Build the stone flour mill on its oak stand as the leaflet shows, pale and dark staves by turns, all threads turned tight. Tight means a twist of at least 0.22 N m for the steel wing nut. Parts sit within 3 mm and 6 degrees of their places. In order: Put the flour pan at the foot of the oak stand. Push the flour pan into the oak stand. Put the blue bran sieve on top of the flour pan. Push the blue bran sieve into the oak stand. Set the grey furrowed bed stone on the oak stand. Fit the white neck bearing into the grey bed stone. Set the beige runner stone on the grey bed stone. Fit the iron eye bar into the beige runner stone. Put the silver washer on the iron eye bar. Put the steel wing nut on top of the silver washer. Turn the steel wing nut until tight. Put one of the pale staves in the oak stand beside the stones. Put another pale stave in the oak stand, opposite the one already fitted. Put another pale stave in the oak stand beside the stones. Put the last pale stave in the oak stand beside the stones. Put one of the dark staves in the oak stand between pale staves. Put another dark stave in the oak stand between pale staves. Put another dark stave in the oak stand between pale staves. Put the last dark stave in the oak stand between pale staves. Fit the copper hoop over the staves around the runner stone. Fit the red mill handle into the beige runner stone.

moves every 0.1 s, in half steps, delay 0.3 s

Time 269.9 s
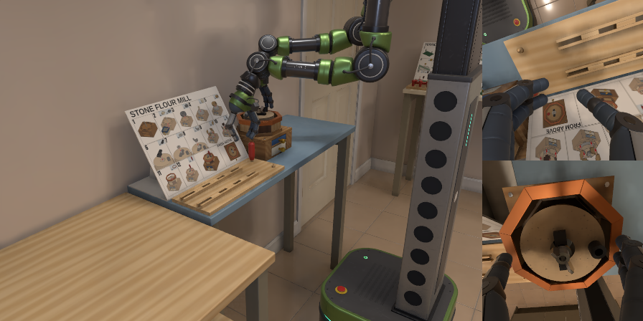C522 R515598622501600500561500579126t500425645i512574647m488574647e612531635 L500606564500600500413501450036t500527646i512474647m488474646e597547546

hold
R503466500 L506500515500516500500
R508436504 L513500532500532500500
R539422527 L523502557500556500500
R574436555 L531504574501572502500
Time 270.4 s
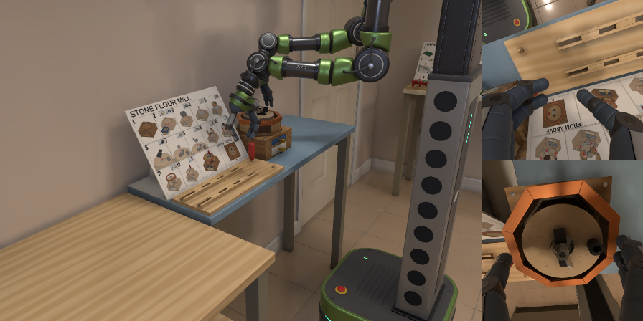C522 R515597622501600500561500579126t500425645i512574647m488574647e612531635 L500606564500600500413501450036t500527646i512474647m488474646e597547546

R610462582500500500500 L533508584501580502500
R629482595 L532512583501580502500
R636496602 L525524563501560502500
R639500602 L515534538501538502500
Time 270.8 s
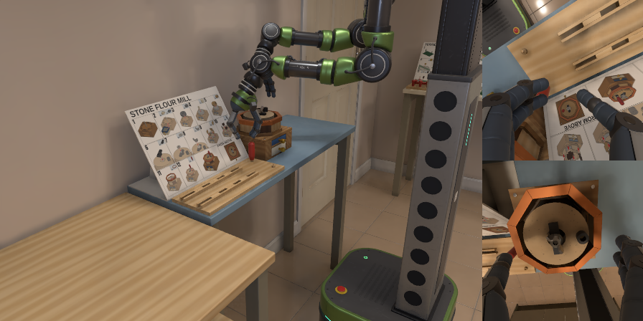C522 R521586627500600500561500579126t500425645i512574647m488574647e621536637 L503607573501600500402501479036t500527646i512474647m488474646e601546545

R639502602 L507530517
R639504602
R639504602
R640504604
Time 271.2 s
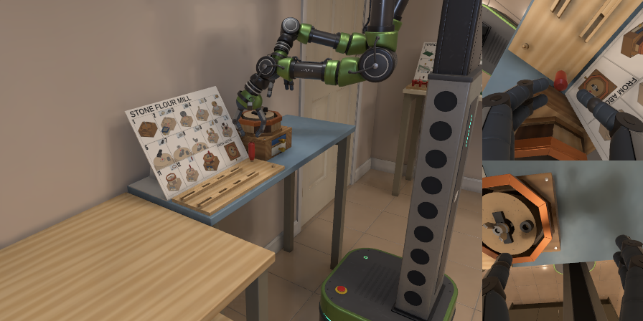C522 R543585644499600500561501579126t500425645i512574647m488574647e639543640 L506611583500600500401500511036t500527646i512474647m488474646e601546544

R639502602
R635504600
R615502585
R592504567
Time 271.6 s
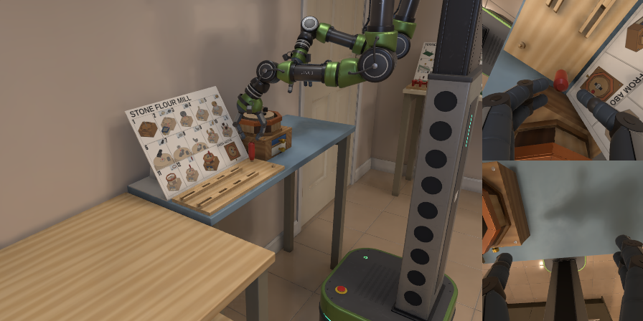C522 R565585661500600500561501579126t500425645i512574647m488574647e654546639 L506613584500600500401500513036t500527646i512474647m488474646e601546544

R556502541
hold
hold
hold
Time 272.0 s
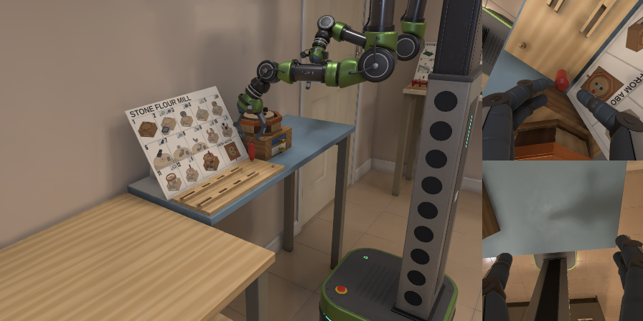C522 R583586674500600500561501579126t500425645i512574647m488574647e661546637 L506613584500600500401500513036t500527646i512474647m488474646e601546544

hold
hold
hold
hold
R502500499
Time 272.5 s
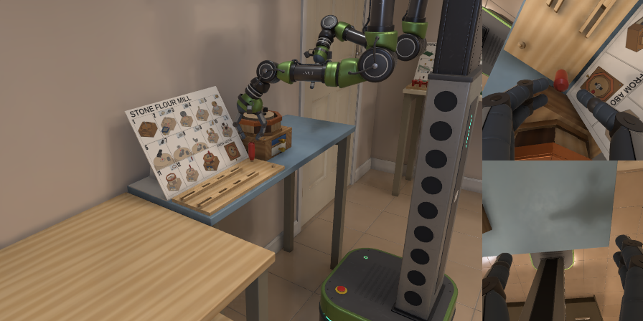C522 R585586676500600500561500579126t500425645i512574647m488574647e661547637 L506613584500600500401500513036t500527646i512474647m488474646e601546544

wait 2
L502524499499502498500
L502546499
L502562499
L502560499t500495500i500504500m500504500
L502542499i500505500m500505500
Lt500495500i500505500
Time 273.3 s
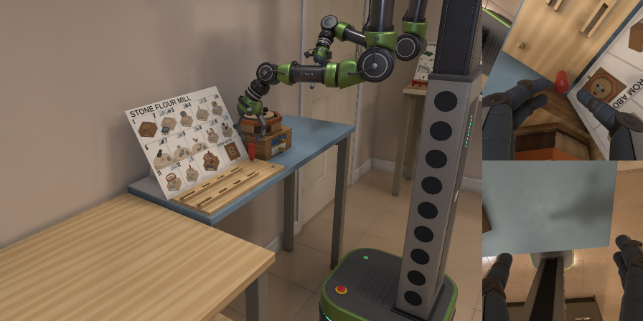C522 R585586676500600500561500579126t500425645i512574647m488574647e661547637 L506617584501600500401501513036t500527646i512474647m488474646e600547545

Lt500494500i500505500m500505500
Lt500495500i500505500m500505500
Lt500494500i500505500m500505500
Lt500494500i500505500m500505500
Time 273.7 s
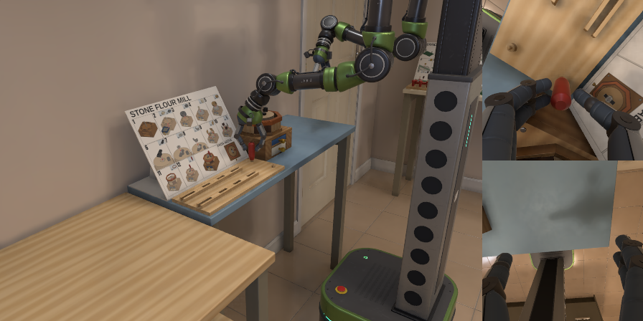C522 R585586676500600500561500579126t500425645i512574647m488574647e661546637 L506624584501600500401501513026t500522646i512479647m488478646e599547545

Lt500499500i500505500m500502500
Lt500487494i500510496m500510496
Lt500474486i500519491m500520491
Lt500466478i500527486m500527487
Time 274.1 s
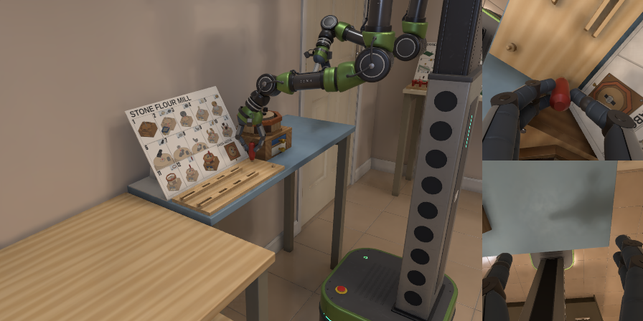C522 R585586676500600500561500579126t500425645i512574647m488574647e661546637 L506624584501600500401501513017t500517646i512483647m488482647e599547545

hold
L500494500t500469481m500527487
L500472500
L502444503i500527486
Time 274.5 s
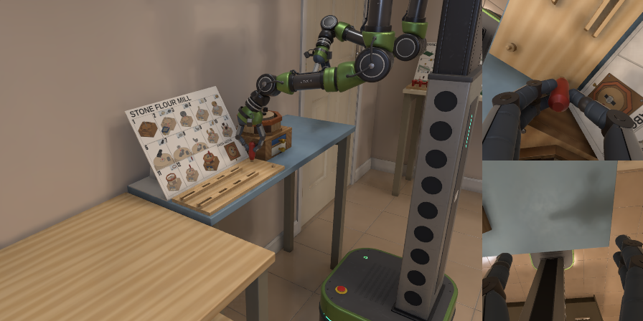C522 R585586676500600500561500579126t500425645i512574647m488574647e661547637 L507624584501600500401501513012t500513644i512485646m488483646e599547545

L516410513500502500500
L535384524499506498500
L550368536499510498500
L557364543499512498500
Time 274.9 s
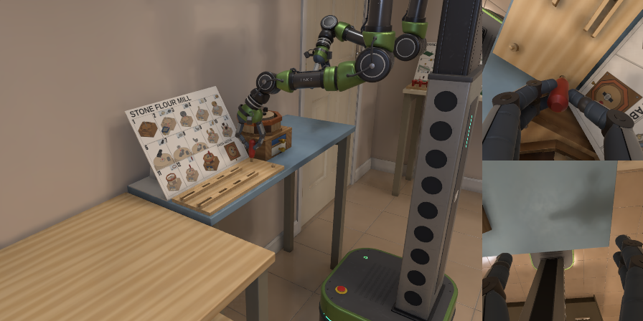C522 R585586676500600500561500579126t500425645i512574647m488574647e661546637 L506619584501600500401501513012t500513644i512485646m488483646e601546545

L559368556500514497500
L561380572499514496500
L558402596498518494500
L555426618498520494500
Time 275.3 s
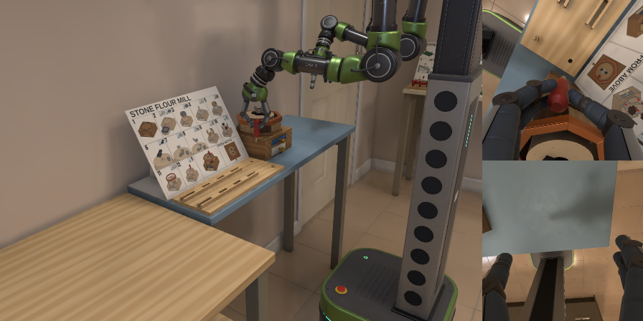C522 R585586676500600500561500579126t500425645i512574647m488574647e661547637 L514598590501600499402501519012t500513644i512485646m488483646e604546542

L543446636500522493500
L529456644500520493500
L504462640501516494500
L486470625499514496500t500470483m500528486
